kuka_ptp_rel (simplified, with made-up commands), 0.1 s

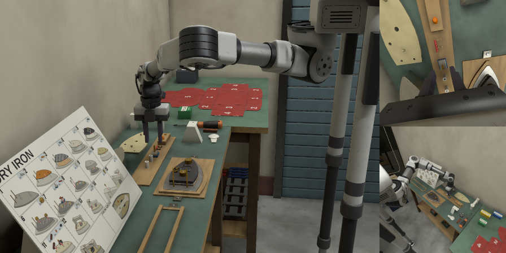R joints -42 105 110 105 80 67 28, 728 -55 870, 0 0 -100, -100 -7 0, 35. Torso joints 668. Base. Camera 361 1179 1399, 18 -92 -36, -98 -18 -3

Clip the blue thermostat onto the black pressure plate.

PTP_REL {A1 0.26, A2 -0.68, A3 0.78, A4 -0.28, A5 0.73, A6 -0.57, A7 -0.11}
